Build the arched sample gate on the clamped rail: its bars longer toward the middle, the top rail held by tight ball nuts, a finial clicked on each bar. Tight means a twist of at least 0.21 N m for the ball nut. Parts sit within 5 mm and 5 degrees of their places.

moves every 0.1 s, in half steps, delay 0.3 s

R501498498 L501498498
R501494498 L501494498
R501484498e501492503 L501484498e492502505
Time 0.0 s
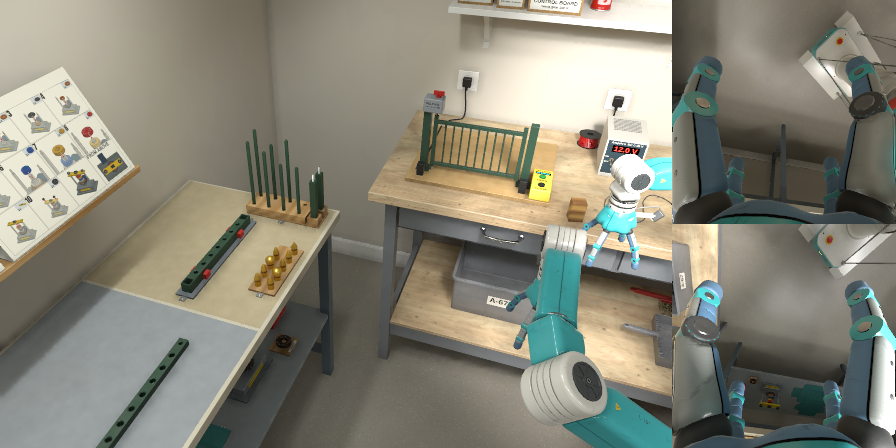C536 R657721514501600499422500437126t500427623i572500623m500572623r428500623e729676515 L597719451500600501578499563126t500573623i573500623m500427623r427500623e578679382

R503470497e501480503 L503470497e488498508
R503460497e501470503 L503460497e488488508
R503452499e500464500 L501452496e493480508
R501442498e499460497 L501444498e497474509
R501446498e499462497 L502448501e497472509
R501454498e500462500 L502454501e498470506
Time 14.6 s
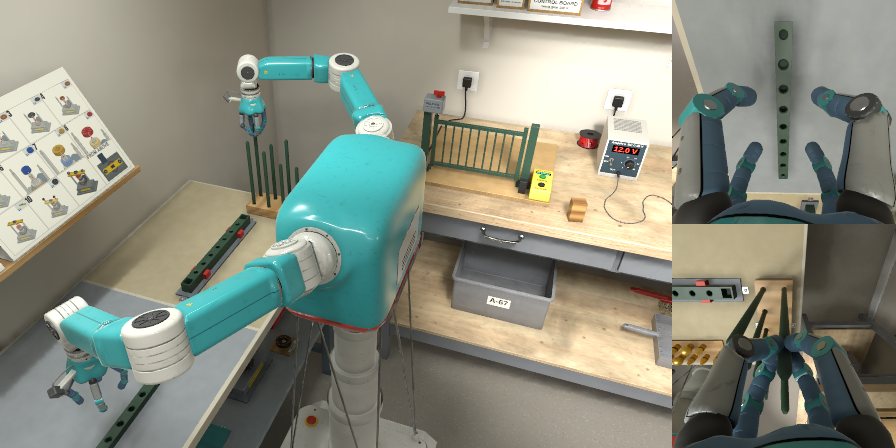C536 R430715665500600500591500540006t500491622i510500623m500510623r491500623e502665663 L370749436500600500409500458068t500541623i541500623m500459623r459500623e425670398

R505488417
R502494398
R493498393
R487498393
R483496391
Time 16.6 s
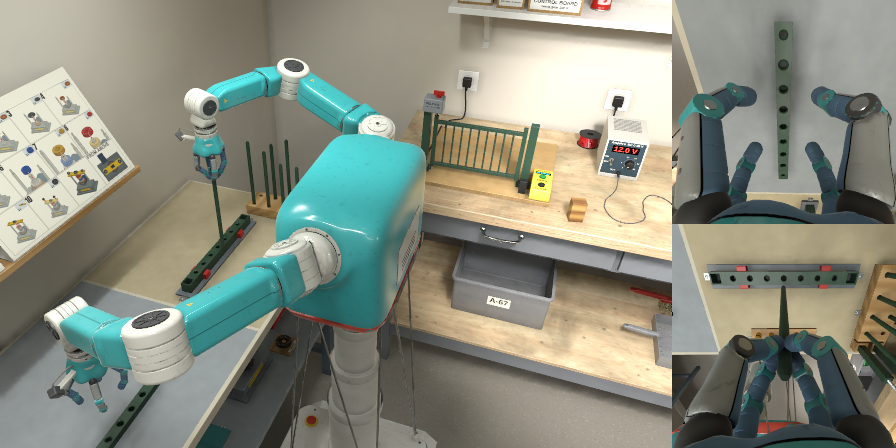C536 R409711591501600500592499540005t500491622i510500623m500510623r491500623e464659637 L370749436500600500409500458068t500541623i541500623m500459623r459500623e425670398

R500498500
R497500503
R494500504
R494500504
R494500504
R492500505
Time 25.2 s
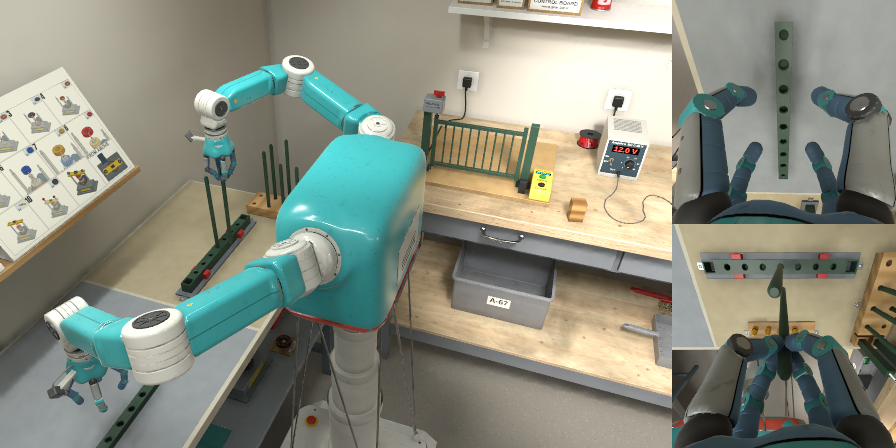C536 R415712588501600500591499540006t500490622i510500623m500509623r491500623e468658640 L370749436500600500409500458068t500541623i541500623m500459623r459500623e425670398

R472510496
R481506499
R491500501
R498498499499500502500
hold
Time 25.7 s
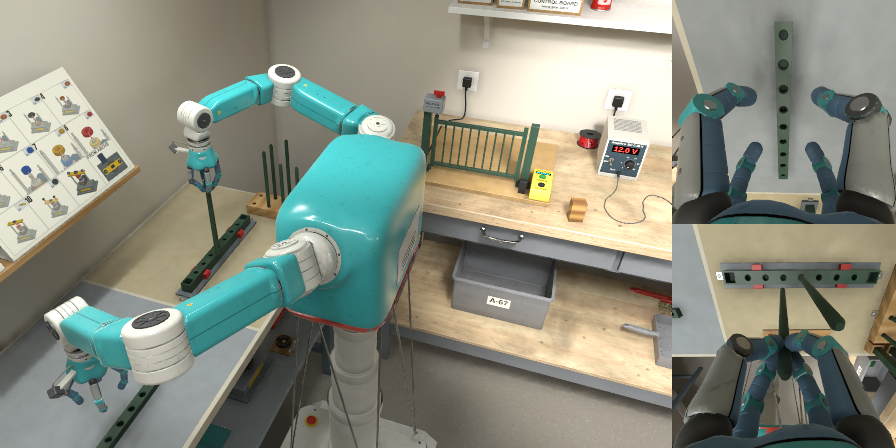C536 R405715581501600500591499540006t500490622i510500623m500509623r491500623e458661630 L370749436500600500409500458068t500541623i541500623m500459623r459500623e425670398

hold
hold
R499496502
R496498505
R493498506
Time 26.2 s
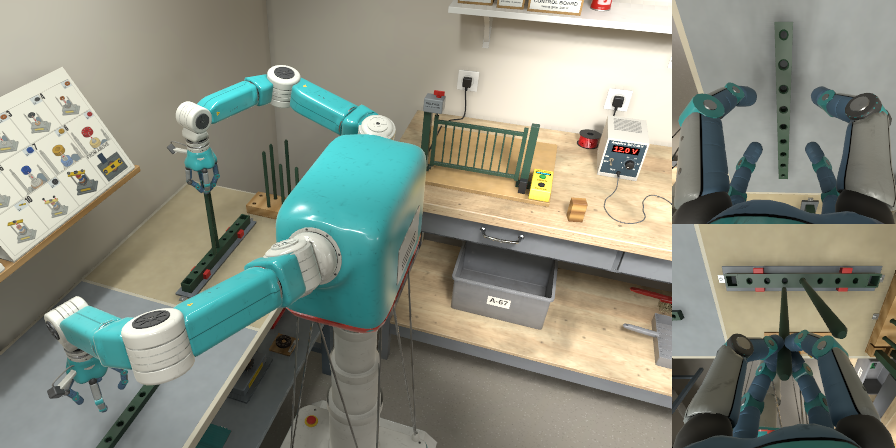C536 R405716581500600500591500540006t500490622i510500623m500509623r491500623e458661630 L370749436500600500409500458068t500541623i541500623m500459623r459500623e425670398

R494500504
R494500504
R492500505
R492500505
R494502504
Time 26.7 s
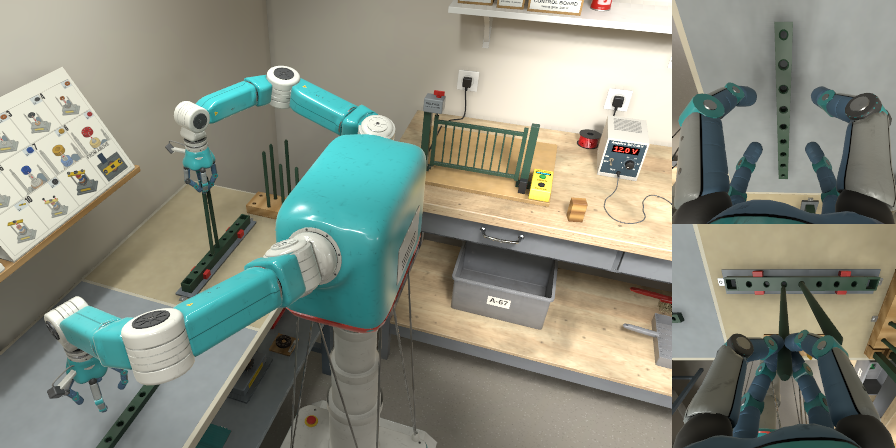C536 R403716582500600500591500540006t500490622i510500623m500509623r491500623e458662629 L370749436500600500409500458068t500541623i541500623m500459623r459500623e425670398

R497504503
R499506502
R502508501
R502508501
R500508500
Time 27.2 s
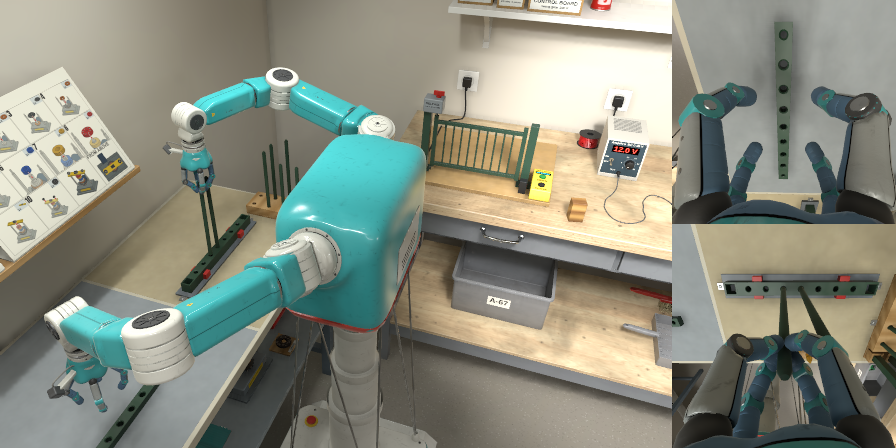C536 R401717583500600500591500540006t500490622i510500623m500509623r491500623e457663629 L370749436500600500409500458068t500541623i541500623m500459623r459500623e425670398

R501508498
R501508498
R501508498
R500508500
R500508500
